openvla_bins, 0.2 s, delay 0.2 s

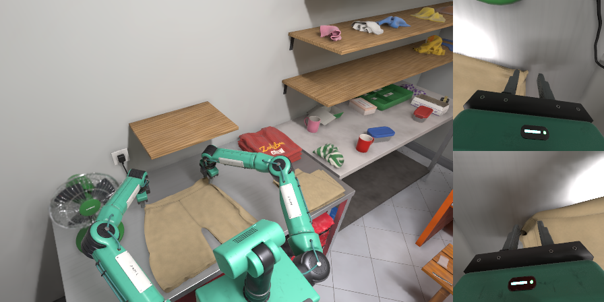R -102 151 1563, -11 65 75, 60 64 -47, 39. L -423 253 1423, -12 65 75, -40 -72 56, 39. Base. Camera 1974, 1 -79 -61

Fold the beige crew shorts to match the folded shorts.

146 130 116 127 115 110 98 131 130 118 128 141 151 98 128 128 128
